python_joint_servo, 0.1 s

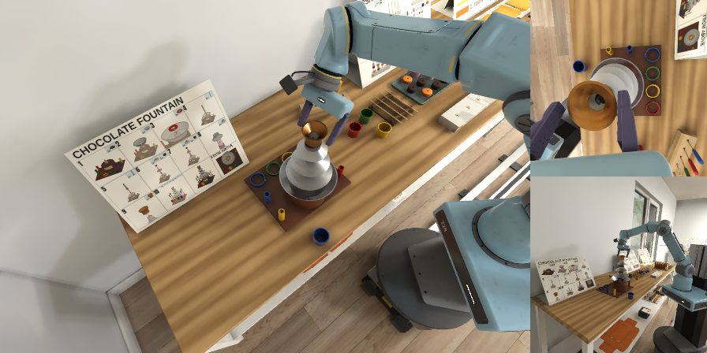R joints -1 36 -53 86 31 95 46, 585 -214 1089, 37 34 -86, 68 -74 0, 70. Torso joints 489. Camera 659 190 1555, 4 -50 -87, -100 4 -7
arm.servo_j([-0.013, 0.620, -0.921, 1.498, 0.543, 1.654, 0.803])
arm.gripper.move(0.070)
torso.move(0.489)

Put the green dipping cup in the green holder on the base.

arm.servo_j([0.007, 0.609, -0.911, 1.454, 0.480, 1.703, 0.794])
